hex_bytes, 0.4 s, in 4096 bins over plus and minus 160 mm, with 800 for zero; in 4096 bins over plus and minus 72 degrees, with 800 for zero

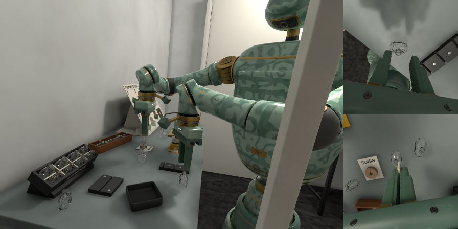R -89 225 719, 0 100 0, -18 0 -98, 2. L 59 264 547, 1 100 0, -34 0 94, 30. Base. Camera 343, 2 21 98, 100 -8 0

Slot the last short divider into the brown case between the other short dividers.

66E7717C680C7FCC00FFF800800800800800800BA0800800800
